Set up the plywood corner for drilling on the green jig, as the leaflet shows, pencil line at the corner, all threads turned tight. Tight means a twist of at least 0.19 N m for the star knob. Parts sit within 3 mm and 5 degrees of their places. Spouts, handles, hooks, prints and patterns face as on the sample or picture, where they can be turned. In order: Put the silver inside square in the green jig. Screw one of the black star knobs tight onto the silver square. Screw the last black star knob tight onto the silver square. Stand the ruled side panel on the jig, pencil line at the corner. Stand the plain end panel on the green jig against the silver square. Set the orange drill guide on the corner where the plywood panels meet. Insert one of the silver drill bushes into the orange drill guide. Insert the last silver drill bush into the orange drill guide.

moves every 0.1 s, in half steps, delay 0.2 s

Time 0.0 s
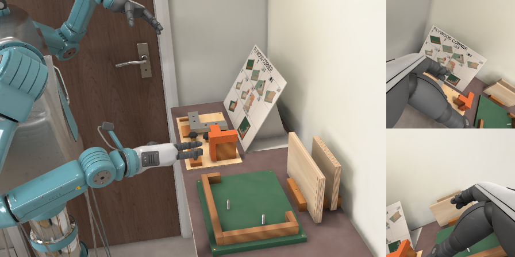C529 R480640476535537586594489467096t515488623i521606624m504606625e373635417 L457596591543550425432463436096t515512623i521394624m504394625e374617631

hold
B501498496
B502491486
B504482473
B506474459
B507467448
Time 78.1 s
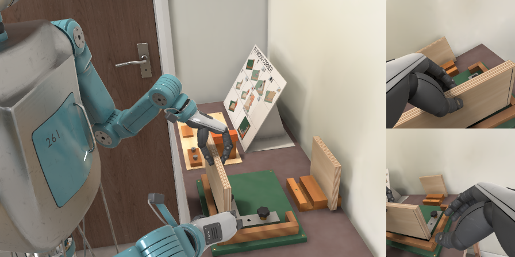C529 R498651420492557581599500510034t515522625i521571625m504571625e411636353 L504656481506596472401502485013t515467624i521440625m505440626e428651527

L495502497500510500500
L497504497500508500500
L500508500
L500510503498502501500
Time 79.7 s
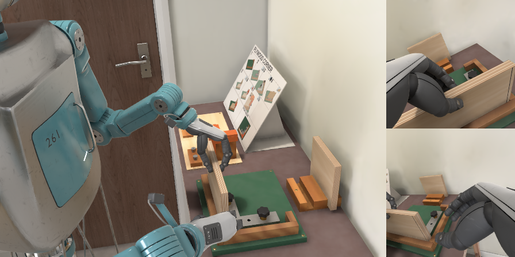C529 R498651420492557581599500510034t515522625i521571625m504571625e411636353 L504663484505593463400502490013t515467624i521440625m505440626e420652533

L498510501
hold
hold
hold
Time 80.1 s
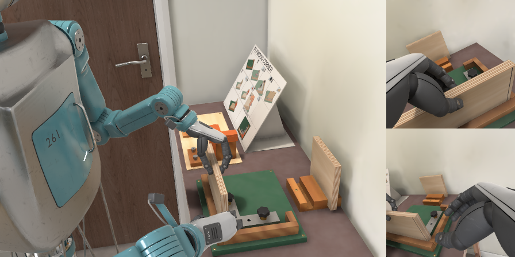C529 R498651420492557581599500510034t515522625i521571625m504571625e411636353 L503665484505592462401502490013t515467624i521440625m505440626e419652533

L500502500t501491498i500506498m500505498
Lt500501500i500501500m500501500
L499500498i500499500m500499500
L499498498t500501500i500498500m500498500
Lt500501500i500497500m500497500
L502494499t500502500i500497500m500497500
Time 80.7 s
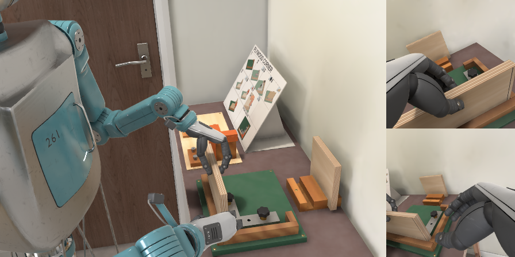C529 R498651420492557581599500510034t515522625i521571625m504571625e411636353 L503665484505592462401502490016t515470625i521438625m505438626e419652533

L500476500t500506500i500493500m500493500
L504458502i500495500m500494499
L528448506504498499500t500503500
L556446509510498497500
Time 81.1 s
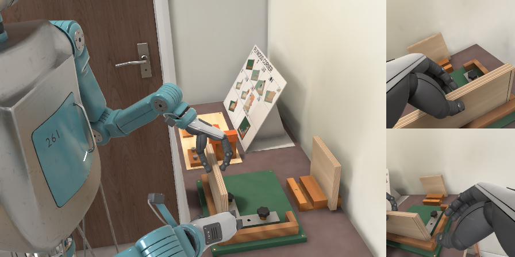C529 R498651420492557581599500510034t515522625i521571625m504571625e411636353 L504660484505592462401502490027t515474625i521432625m505432626e421652533

L584464512516498495500
L599484515521500494500
L606494517521498494500
L609496517521498494500
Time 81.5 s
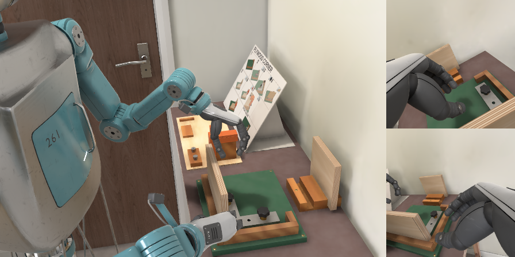C529 R498651420492557581599500510034t515522625i521571625m504571625e411636353 L520653487509596472401506489029t515475625i521432625m505431625e439648530

L609498517522498492500
L609498517521498491500
L608498515521498491500
L609498517521498491500
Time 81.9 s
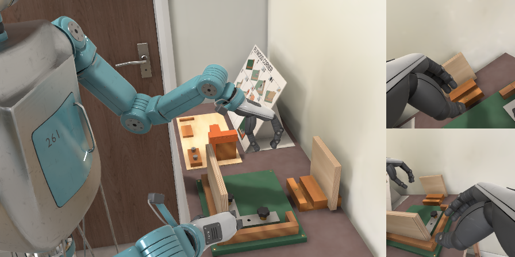C529 R498651420492557581599500510034t515522625i521571625m504571625e411636353 L543652491513598487401512489029t515475625i521432625m505431625e455639527

L609500517521498491500
L608502515521500494500
L602510515519500492500
L591520514516498492500
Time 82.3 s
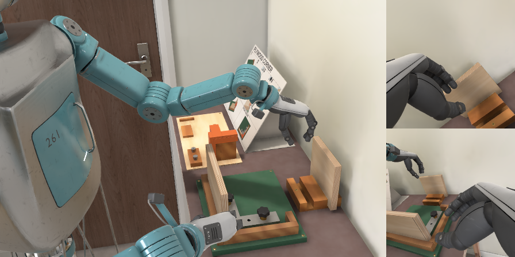C529 R498651420492557581599500510034t515522625i521571625m504571625e411636353 L566652495518598502402518491029t515475625i521432625m505431625e469627520

L558534507511498494500
L525538503507500497500
L506530501
hold
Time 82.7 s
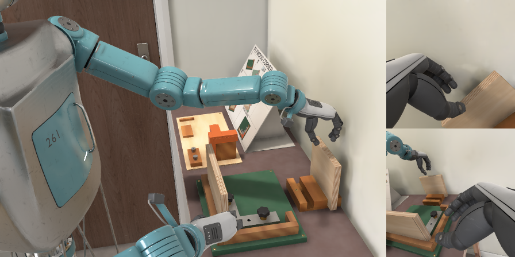C529 R498651420492557581599500510034t515522625i521571625m504571625e411636353 L579657497521597512403522492029t515475625i521431625m505431625e476617513

hold
hold
hold
L503514500
L504526499497500500500
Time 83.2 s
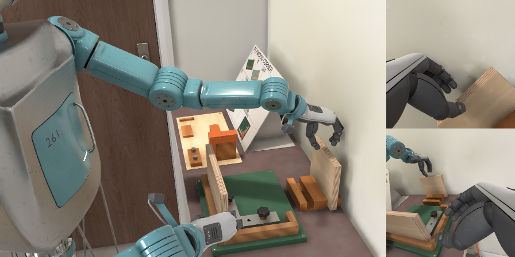C529 R498651420492557581599500510034t515522625i521571625m504571625e411636353 L579659497521597512403522492029t515475625i521431625m505431625e476617513

L504532499
L503530500
L500524500
L500518500m499500500
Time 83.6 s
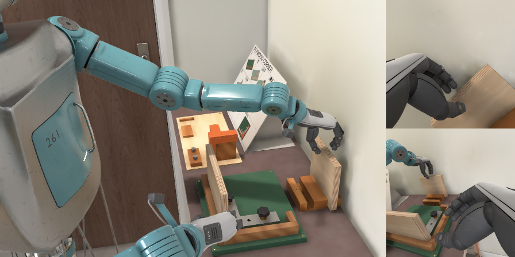C529 R498651420492557581599500510034t515522625i521571625m504571625e411636353 L580664497521597511403522492029t515475625i521431625m505431625e477616511

hold
L502502499
hold
hold
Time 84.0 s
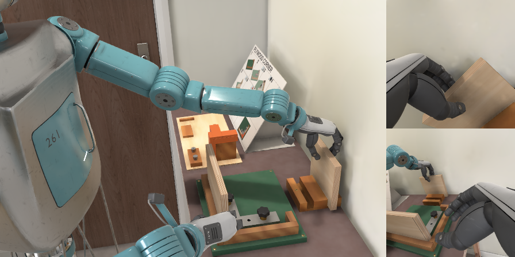C529 R498651420492557581599500510034t515522625i521571625m504571625e411636353 L580667497522597511403523492029t515475625i521431625m504431625e477615510

Lt500496500i500503500m500503500
Lt500494500i500505500m500505500
L501500502t500494500i500505500
Lt500495500i500505500m500505500
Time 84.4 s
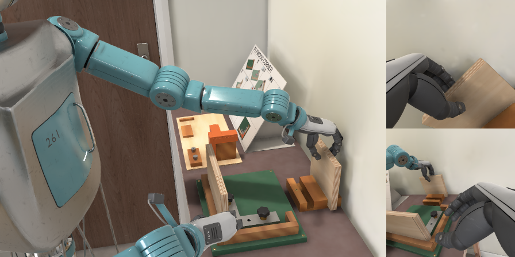C529 R498651420492557581599500510034t515522625i521571625m504571625e411636353 L580667497522597511403523492023t515472625i521434625m504434625e477615510

Lt500495500i500505500m500505500
Lt500497500i500506500m500505500
Lt500495498i500503499m501501499
Lt501488496i500506497m501502498
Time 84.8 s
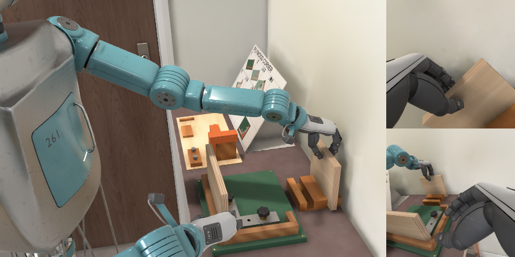C529 R498651420492557581599500510034t515522625i521571625m504571625e411636353 L581667497522597511403523492016t515469625i521439626m504438626e477615510

Lt502481493i500510496m501504498
Lt502481493i499511496m500505498
Li499512496m500506498
L502500499t501483494
hold
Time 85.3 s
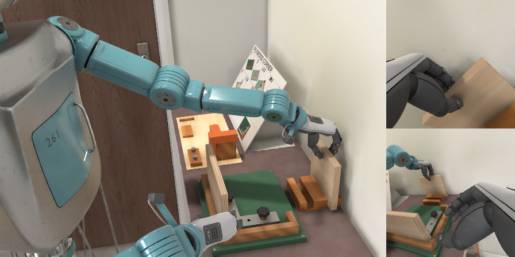C529 R498651420492557581599500510034t515522625i521571625m504571625e411636353 L580667497521597511403522492013t515466624i521439625m504438625e477615510

L503498500
hold
hold
hold
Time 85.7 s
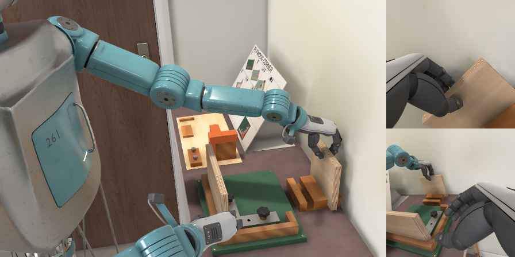C529 R498651420492557581599500510034t515522625i521571625m504571625e411636353 L581667497521597511403522492013t515466624i521439625m504438625e478614510

hold
L502496499
L500480500
L500458500
L497438500
L495426497500502500500
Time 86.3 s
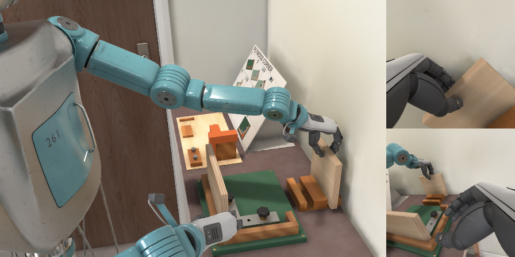C529 R498651420492557581599500510034t515522625i521571625m504571625e411636353 L581663497522597511403522492013t515467624i521439625m504438625e477615511

L488430492498512501500
L479444484497522503500
L471468477497530503500e489518534
L470486473497534503500
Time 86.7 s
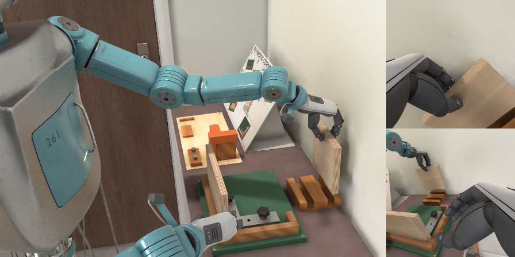C529 R498651420492557581599500510034t515522625i521571625m504571625e411636353 L578650495522597508402522499013t515467624i521439625m504438625e476617516

L469496471498536504500
L469496471498536504500
L469496471498534504500
L469496471495534504500
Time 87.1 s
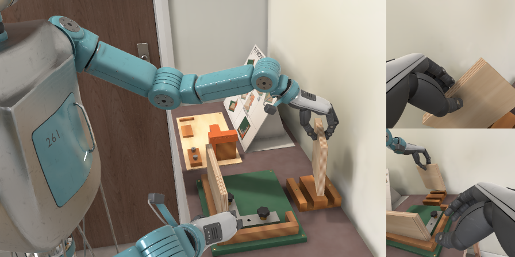C529 R498651420492557581599500510034t515522625i521571625m504571625e411636353 L572648489521598501405520524013t515467624i521439625m504438625e474621522

L469498471495536504500
L470498473495536504500
L469496471498536504500t503483494m500506497
L469496471498534504500
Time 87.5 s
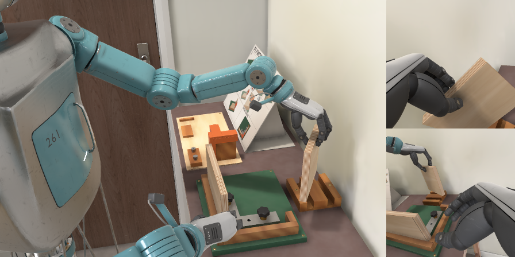C529 R498651420492557581599500510034t515522625i521571625m504571625e411636353 L565648483518598494414518547013t515467624i521439625m504438625e472622525

L469496471495534504500
L469496471495536504500
L469496471497536505500
L470494470497536505500
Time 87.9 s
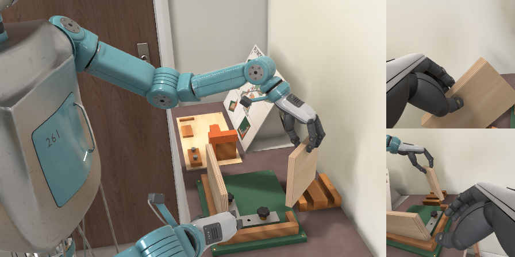C529 R498651420492557581599500510034t515522625i521571625m504571625e411636353 L558647476513598488428518567013t516467624i521439625m504439624e472622526

L470496470498536504500
L470496470497534503500
L470496470495534504500
L470496470497536505500
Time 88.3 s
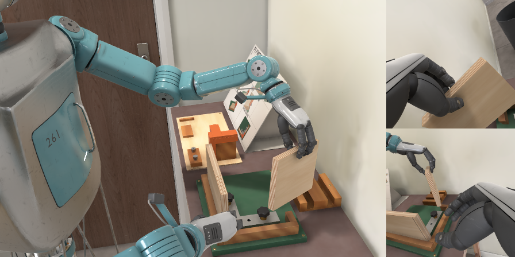C529 R498651420492557581599500510034t515522625i521571625m504571625e411636353 L552647470506598484448517583013t516467624i521439625m504439624e474620524

L469498471498536504500
L469498471498534504500
L470502473497532505500
L469508474496530508500t501483494
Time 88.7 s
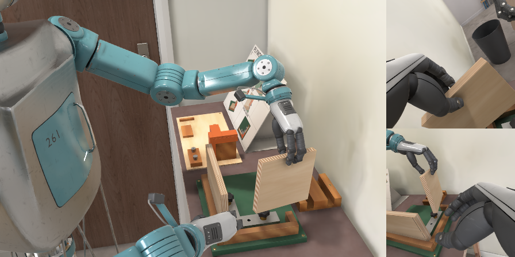C529 R498651420492557581599500510034t515522625i521571625m504571625e411636353 L545646463499598481470518594013t516467624i521439625m504439624e476617520

L471520483498520510500
L477526490498508510500
L486520499
hold
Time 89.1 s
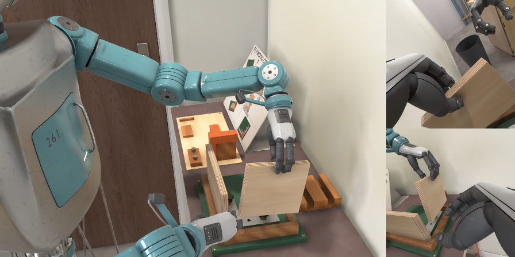C529 R498651420492557581599500510034t515522625i521571625m504571625e411636353 L539650459490597480484519597013t516467624i521439625m504439624e477616517

hold
hold
L500498500
L497500503500502503500
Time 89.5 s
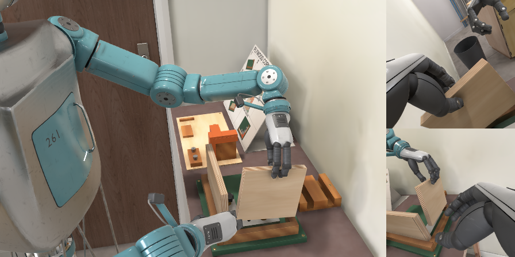C529 R498651420492557581599500510034t515522625i521571625m504571625e411636353 L538651459489597479483519597013t516467624i521439625m504439624e476617517

L495504504499504506500
L494506505498504507500
L494506505499504506500
L495506504499504506500
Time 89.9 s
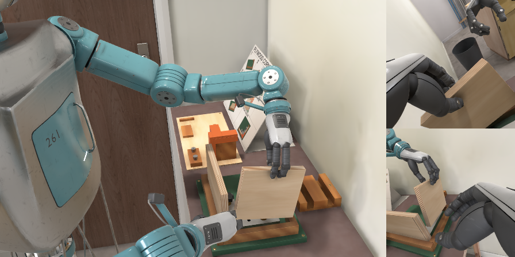C529 R498651420492557581599500510034t515522625i521571625m504571625e411636353 L537652460486597479485519597013t516467624i521439625m504439624e477616517

L496508501
L497510500500502500500
L499508498500504500500
L501506494500506500500
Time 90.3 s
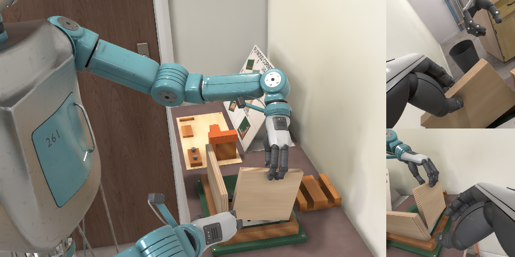C529 R498651420492557581599500510034t515522625i521571625m504571625e411636353 L536654461483596479487519597013t516467624i521439625m504439624e477616516

L501504492500508500500
L501506494500508500500
L500506497500508500500t500482494m500504499
L500508497
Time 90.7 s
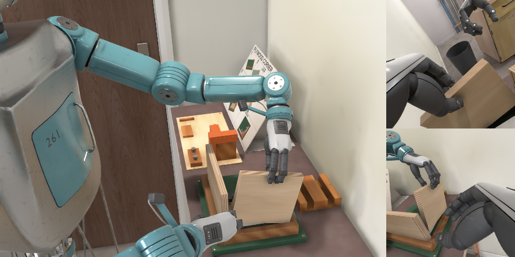C529 R498651420492557581599500510034t515522625i521571625m504571625e411636353 L536656460482596480492519598013t516467624i521439625m504439624e479612513

L499508498
L497508500500500497500
L496508501501500494500
L491508502501498494500
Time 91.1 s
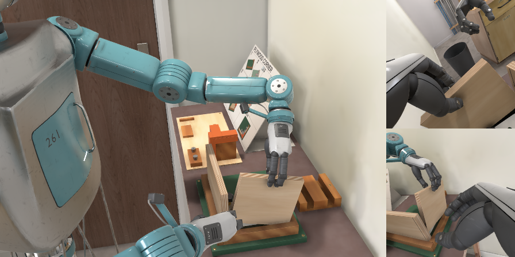C529 R498651420492557581599500510034t515522625i521571625m504571625e411636353 L536658459482597481494519598013t515467624i521439625m504439625e479612512

L487506500499498493500
L487504500499500493500
L489504499501500492500
L489504499501498492500
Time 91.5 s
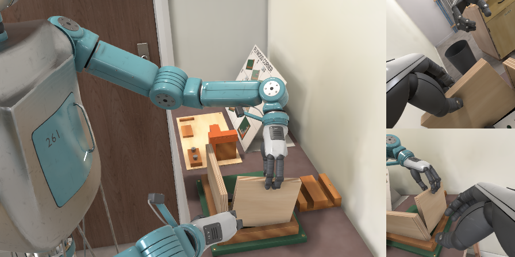C529 R498651420492557581599500510034t515522625i521571625m504571625e411636353 L534659459488597481494519598013t515467624i521439625m504439625e475618516

L487506500499498493500
L488506502499500493500
L490506500501500492500
L489506499501498492500
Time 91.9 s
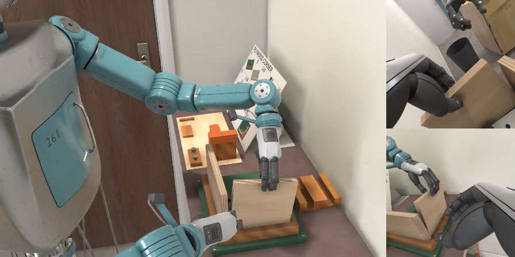C529 R498651420492557581599500510034t515522625i521571625m504571625e411636353 L532661459494598481494519598013t515467624i521439625m504439625e472624519

L489506499501498492500
L490506500
L492506499501500494500
L492508499501500494500
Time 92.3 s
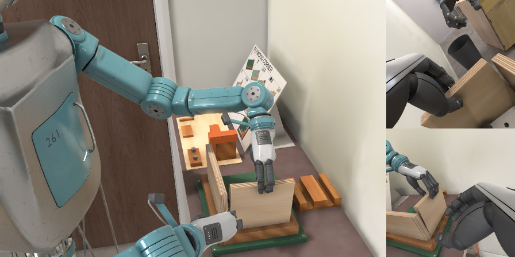C529 R498651420492557581599500510034t515522625i521571625m504571625e411636353 L530662459500598482494518598013t515467624i521439625m504439625e468628521

L493508501501500494500
L494510499499500496500
L497508500500500497500
L497506500
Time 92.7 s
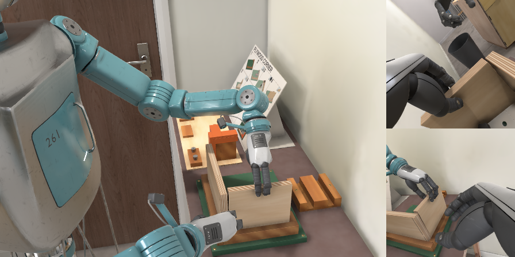C529 R498651420492557581599500510034t515522625i521571625m504571625e411636353 L528665459504598482494518598013t515467624i521439625m504439625e466630523

L498502501
hold
hold
hold
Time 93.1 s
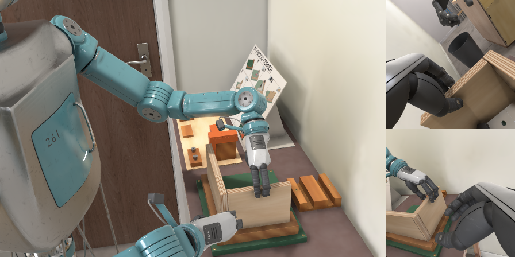C529 R498651420492557581599500510034t515522625i521571625m504571625e411636353 L528665459504598482495518598013t515467624i521439625m504439625e465631523

L500502500t500491498i500506498m500503499
Lt501500500i500501500m500501500
L500500500t500501500i500499500m500499500
Lt500501500i500498500m500498500
L500498500t500501500i500498500m500497500
L500494500t500502500i500497500m500497500
L500476500t500509500i500492500m500492500
L500458503500498500500t500514500i500487500m500487500
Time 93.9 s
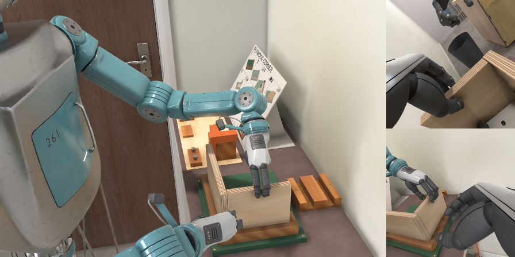C529 R498651420492557581599500510034t515522625i521571625m504571625e411636353 L528664459504598482495518598019t515470625i521436626m504436625e466630523

L496448521495492504500t500514500i500487500m500487500
L493450542492484509500
L488472561490476513500
L487496573487472516500
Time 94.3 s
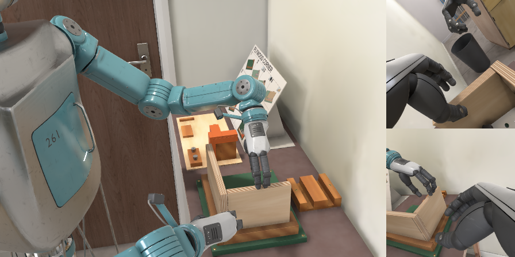C529 R498651420492557582599500510034t515522625i521571625m504571625e411636353 L527655463502598480488520597048t515484625i521422626m504422625e465630527

L486508578485470517500
L486508578485470517500
L486508578487470519500
L485510577487470519500
